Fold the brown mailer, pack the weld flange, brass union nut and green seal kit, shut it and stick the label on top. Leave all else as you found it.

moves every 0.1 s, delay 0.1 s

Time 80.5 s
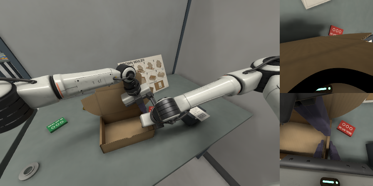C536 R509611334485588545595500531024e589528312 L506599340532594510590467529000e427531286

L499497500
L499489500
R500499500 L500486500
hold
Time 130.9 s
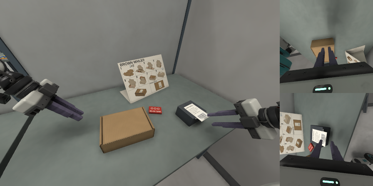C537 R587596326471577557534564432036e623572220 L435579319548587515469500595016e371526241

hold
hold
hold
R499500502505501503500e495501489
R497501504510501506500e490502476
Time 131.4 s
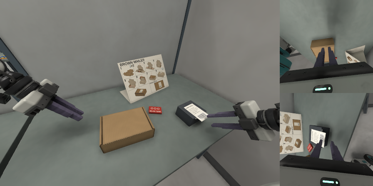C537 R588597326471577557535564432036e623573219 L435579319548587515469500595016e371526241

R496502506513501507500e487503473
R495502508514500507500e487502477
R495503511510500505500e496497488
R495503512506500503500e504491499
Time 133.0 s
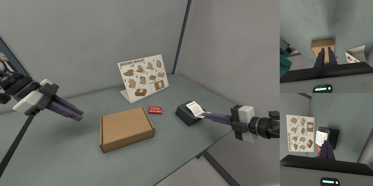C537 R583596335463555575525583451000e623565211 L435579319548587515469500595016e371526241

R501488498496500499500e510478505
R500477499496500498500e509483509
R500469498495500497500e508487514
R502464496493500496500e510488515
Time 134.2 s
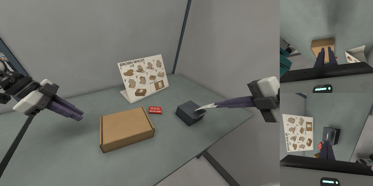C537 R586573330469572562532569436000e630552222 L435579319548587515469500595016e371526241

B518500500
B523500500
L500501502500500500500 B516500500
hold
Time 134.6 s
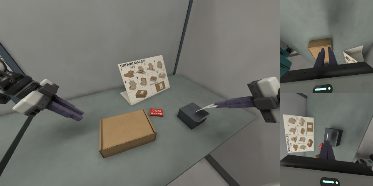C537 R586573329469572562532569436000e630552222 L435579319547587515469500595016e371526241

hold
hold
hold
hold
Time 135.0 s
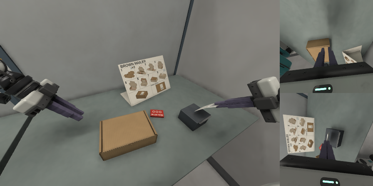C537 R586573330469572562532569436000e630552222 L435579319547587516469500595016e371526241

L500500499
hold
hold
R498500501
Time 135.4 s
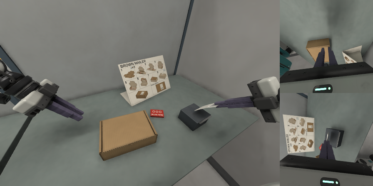C537 R586573330469572562532569436000e630552222 L435579319547587516469500595016e371526241

R485500504
R469500508499501500500
R455499512499502499500
R445499515499502499500
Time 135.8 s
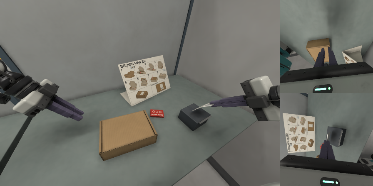C537 R579573331469572562532569435000e632550227 L435579319547587516469500595016e371526241

R440499516498502500500
R440499515498502500500
R440499513499503500500
R439499510500503500500
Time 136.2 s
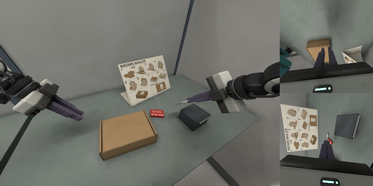C537 R554572338472575561531567432000e633540256 L435579319547587516469500595016e371526241

R439499504500503500500e464479574
R439500498499503500500e456478569
R440500490499503500500e447479563
R440501482499502500500e440482556 L502500500
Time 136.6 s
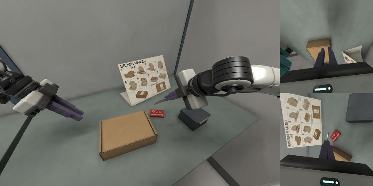C537 R528572341476575561528566430000e618531289 L435579319547587516469500595016e371526241

R443501476499502500500e434482547 L514502501
R445502472499502500500e428482538 L529504503
R446502469499502500500e425483530 L542506505
R448502469498502500500e424486520 L549507506500501500500
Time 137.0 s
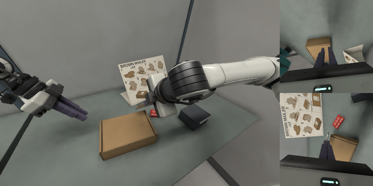C537 R503573331479576561526564428000e589523311 L441580320547587515469500595016e372525244

R457502474498502501500 L544506505
R468502480 L534505504
R482501488500500500500 L519502503
R492500495500500500500 L508501501
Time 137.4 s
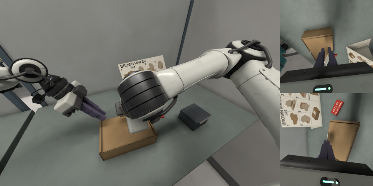C537 R484574320481578560523563426000e562519317 L459583322547587515470500595016e379523254

L502500500
hold
hold
hold
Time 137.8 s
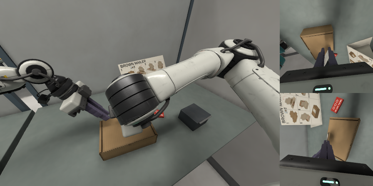C537 R482574319481578560523563426000e559519317 L462583322547587515470500595016e380523255

hold
R500507498
R501514495
R503519491
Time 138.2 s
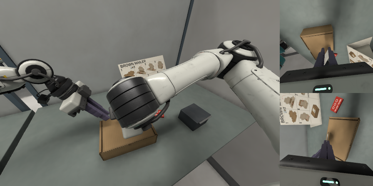C537 R482576319481578560523563426000e559519317 L462583322547587515470500595016e380523255

R505522488 L502501501
R505526486 L513504502
R504527487 L525509504
R503525490502500500500 L536516507
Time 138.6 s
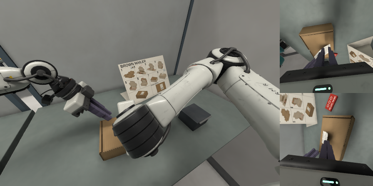C537 R484586313481578560523563426000e557524318 L465584323548587515470500595016e381523257

R503521493504500501500 L542521508e524502526
R502514496504500501500 L536523507e522503522
R501507498 L524522505e515506515
R500503499 L512517503e507508508
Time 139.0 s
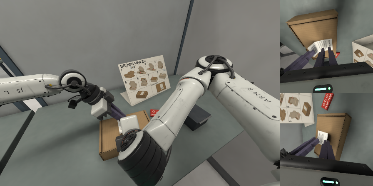C537 R485593311480574564523567429000e551529319 L480592325547587515470500595016e391524267

L503512501e501505502
L500508500
R499499500500500500518 L499506500
L500505500
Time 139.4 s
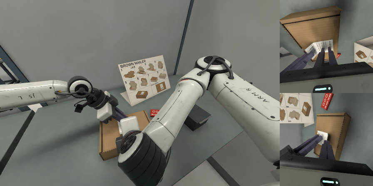C537 R485594311480574564523567429000e551529319 L483597326548587515470500595016e393527269

R500499500
hold
R500499499
R501499495e498493500
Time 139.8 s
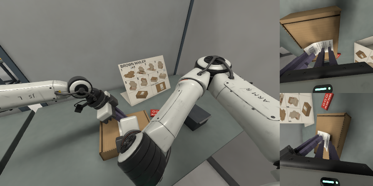C537 R485594311480574564523567429018e551529319 L483597326548586515470500595016e393527269

R503498491499500500500e497488499
R505497486495500499500e499483497
R509494482490500497540
R523485489485501495540 L500502500
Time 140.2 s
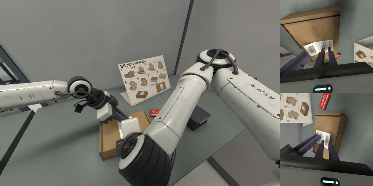C537 R486592306481577560523563426018e550525318 L483597326548586516470500595016e393527269

R538479501482500495540 L500498499
R545481513483499498540 L501492497
R546485522486499501527 L503487492
R546489526490500503500 L505490483
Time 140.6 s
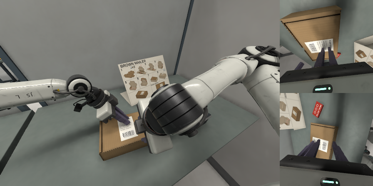C537 R500585306484589542526545415055e575522315 L483596325548587515470500595016e393526269

R546490527492500504500 L507495476
R546490527492499503500 L508502475
R545491527491499503500 L507507480
R538493523492500502500 L504510489
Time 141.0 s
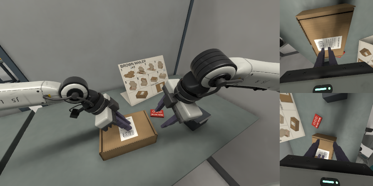C537 R522580319478594527525532409060e608530299 L486594315547587515470500595016e391523267

R529494517494500501500 L501510496
R516497509 L500509499
R506499504 L500508500
hold
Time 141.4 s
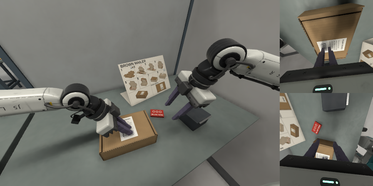C537 R533578325476595519525525406060e618533289 L487598313548587515470500595016e391524267

hold
hold
hold
L499499500e500496499
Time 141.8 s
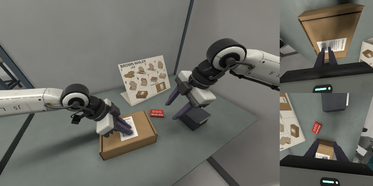C537 R533578325476595520524526407060e618533289 L487598314548586516470500595016e391524267

Re500496499 L497492499499500500540
L486477496500500500540
L471466491500500500540
L459470488500500500540
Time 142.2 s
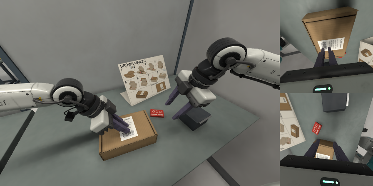C537 R533578325476595520524526407060e618532289 L482591312548587515470500595016e388522264

L452480486500501500540
L449485485e470503457
L448487485499500500500
L448488485
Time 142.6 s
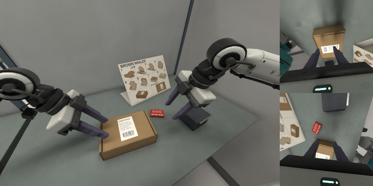C537 R533578325476595520524526407060e618532289 L462582306548586516470499595060e375521247

L449488486
L456489488
L466492490
R500500500 L481496495
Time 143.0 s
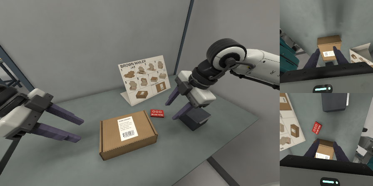C537 R533578325476595520524526407060e618532289 L441577301548586516470500595060e367525230

hold
hold
L500501500
hold
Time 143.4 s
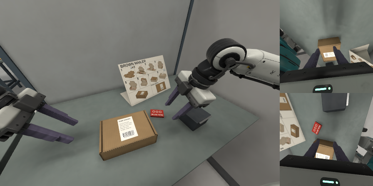C537 R533578325476595520524526407060e618532289 L438576300548587515470500595060e366526227

hold
hold
hold
hold
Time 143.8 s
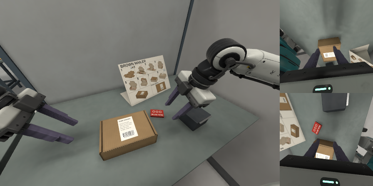C537 R533578325476595520524526407060e618532289 L438577300548587515470500595060e366526227

hold
hold
hold
hold
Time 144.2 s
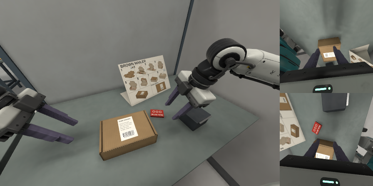C537 R533578325476595520524526407060e618532289 L438577300548587515470500595060e366526227

done
